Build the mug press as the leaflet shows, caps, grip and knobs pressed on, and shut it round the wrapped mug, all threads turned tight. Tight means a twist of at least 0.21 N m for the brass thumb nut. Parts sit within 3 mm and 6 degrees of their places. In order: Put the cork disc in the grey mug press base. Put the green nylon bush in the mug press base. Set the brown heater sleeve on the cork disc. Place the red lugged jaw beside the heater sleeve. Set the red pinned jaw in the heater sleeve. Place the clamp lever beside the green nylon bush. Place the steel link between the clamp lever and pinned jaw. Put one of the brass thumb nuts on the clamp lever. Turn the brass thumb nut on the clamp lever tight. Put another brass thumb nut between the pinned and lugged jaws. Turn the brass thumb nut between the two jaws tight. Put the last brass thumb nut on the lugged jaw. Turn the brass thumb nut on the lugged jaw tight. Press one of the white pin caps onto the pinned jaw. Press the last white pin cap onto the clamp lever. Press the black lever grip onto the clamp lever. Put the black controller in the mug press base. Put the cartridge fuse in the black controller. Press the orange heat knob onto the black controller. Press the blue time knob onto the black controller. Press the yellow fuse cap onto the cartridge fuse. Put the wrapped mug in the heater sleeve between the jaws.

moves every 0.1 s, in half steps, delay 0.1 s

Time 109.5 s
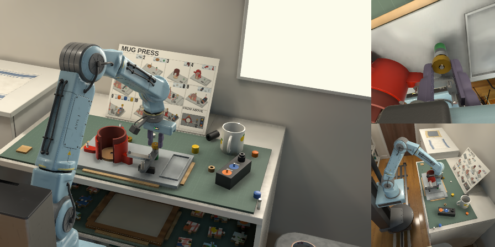C527 R483703607500600502589501454025e439612552

R508498507500574500500
R511498508498600501500
R513498507498612501500
R516498505499616498500e472516532
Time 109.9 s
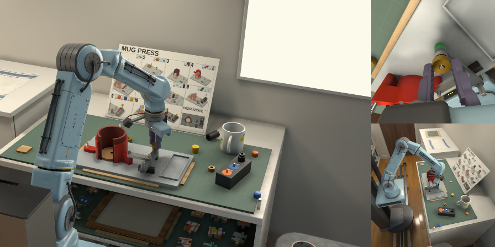C527 R484703608499600501550502413025e437613555

R516498500499616498500e470518533
R517496497499612498500
R517496493500612500500
R516496491500606500500
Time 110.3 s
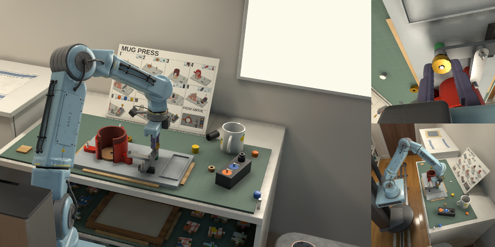C527 R487703609500600502466502406025e431617562

R513496490498588501500
R508496491498564501500
R508496493499532498500
R504496495499510498500
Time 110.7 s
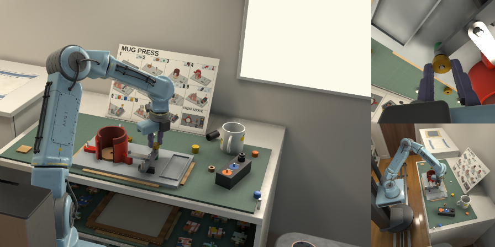C527 R488703608500600502420501440025e426620567

hold
hold
R504496500499472498510
R503496505499442498500
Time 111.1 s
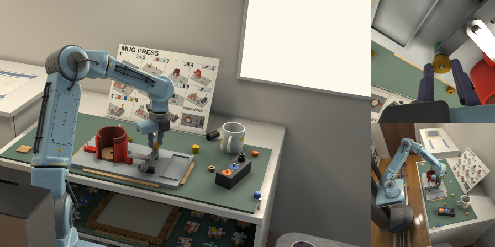C527 R488703608500600501420501440026e426620567

R495500507498414501500
R486502508498396501500
R486500503500386500500
R485500502500388500500
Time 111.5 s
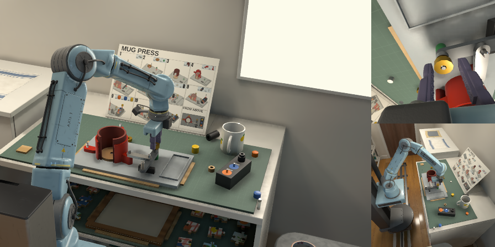C527 R487703609500600501486501401036e432616561

R484502500500388500500e516486475
R484500495500386500500e516486475
R486500492502384499500e518484471
R489500488502386499500
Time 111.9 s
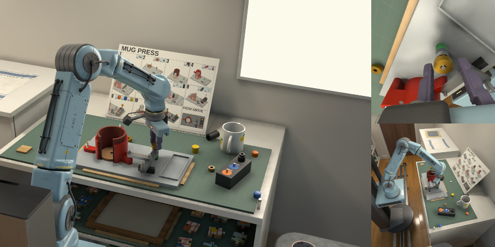C527 R484703609500600501566501425036e437613555

R489500485500386500500
R492500486500388500500
R498502485500388500500
R500500484502392499500
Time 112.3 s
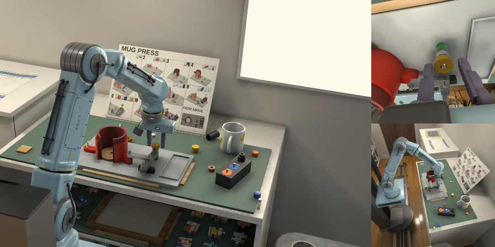C527 R482703606500600501599500490036e440611551

R503500485502392499500
R506500485500392500500
R510500490500394500500
R510500490503398501500
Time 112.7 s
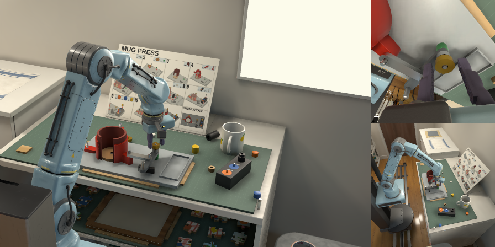C527 R483703603500600500576500566036e445610546

R512500493503408501500e516500488
R512500498502424499500
R505500502500450500500
R504500503500478500487
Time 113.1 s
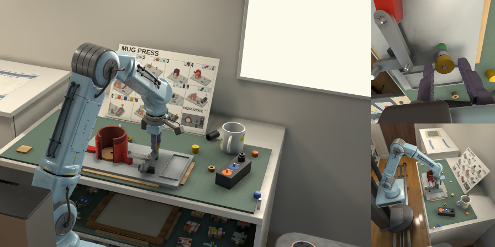C527 R486703602500600501519499598036e450610543

R500500504500512500500
R497500502500542500500
R491500500498572501500
R490498503498596501500
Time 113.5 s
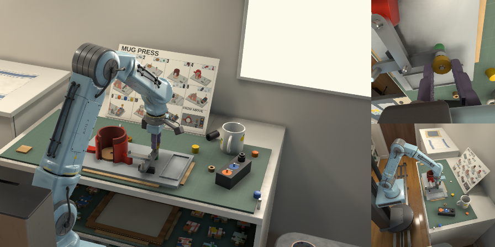C527 R485703603500600501537499593026e449610544

R490498506498608501495
R492498507498610501500
R493498508498608501500
R497498511498608501500
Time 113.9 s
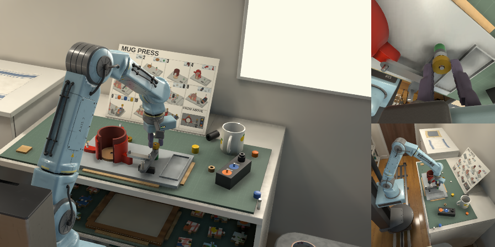C527 R483703605500600502596500529026e443611548

R499498510498598501500
R501498506498572501500
R502498503500546500500
R504498503500538500500
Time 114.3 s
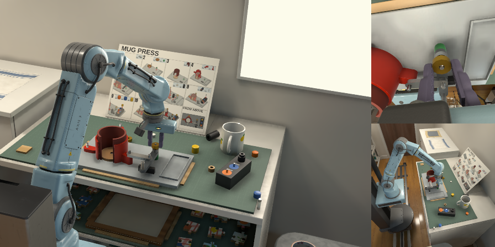C527 R483703607500600502597501474025e440612551

R504498503499536498500
R504498503499536498500
R504498503500546500500
R507498505498576501500
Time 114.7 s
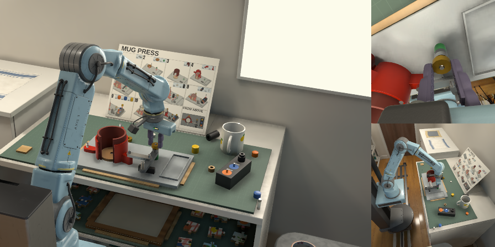C527 R483703607500600502587501451025e439612552

R510498506498602501500
R513498507500612500500
R515498503499614498500e472516532
R516498500498612501500e470518533
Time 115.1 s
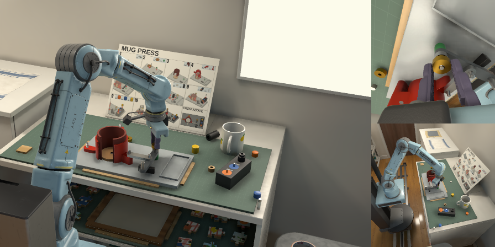C527 R485703609500600502519502402025e434615559

R517496497500614500500
R515496494499614498500
R514496492499606498500
R511496491500590500500
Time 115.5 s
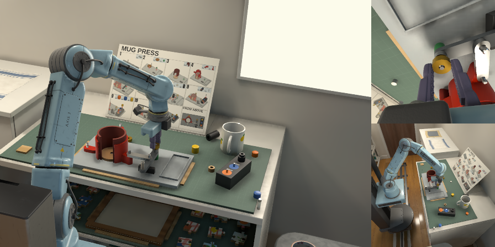C527 R488703609500600502448501415025e429618563

R509496492500564500500
R506496494500532500500
hold
hold
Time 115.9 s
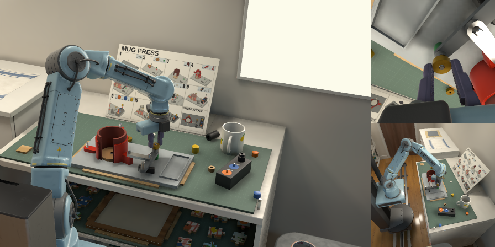C527 R488703608500600502419501441026e426620567

R503496501497474499510
R503496505497444499500
R498498508500414500500
R488502507500396500500
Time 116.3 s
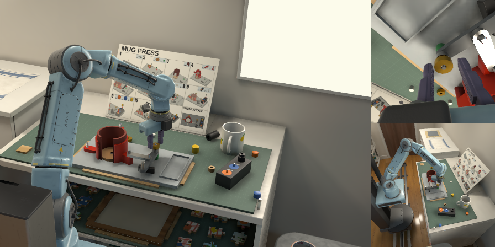C527 R489703609500600501446501416036e429619565

R484500504500386500500
R483500503500384500500
R483502498500384500500
R484500495500388500500
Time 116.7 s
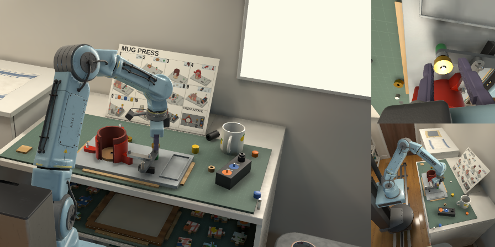C527 R486703610500600501519501402036e434616560

R486500492502388499500e516486475
R489500488502388499500
R490500487500386500500
R494500485500388500500
